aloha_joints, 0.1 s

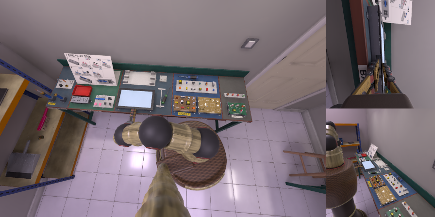R joints -67 60 68 43 -92 83 81, 467 327 16, 94 -33 -12, 11 -4 99, 11. Torso joints 416. Base. Camera 29 183 1046, 35 -10 -93, -27 -96 0
[-1.172, 1.050, 1.187, 0.745, -1.610, 1.446, 1.419, 0.08, 0.416, 0.000, 0.000, 0.000]

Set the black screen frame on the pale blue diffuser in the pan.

[-1.193, 1.049, 1.187, 0.747, -1.587, 1.451, 1.420, 0.08, 0.416, 0.000, 0.000, 0.000]
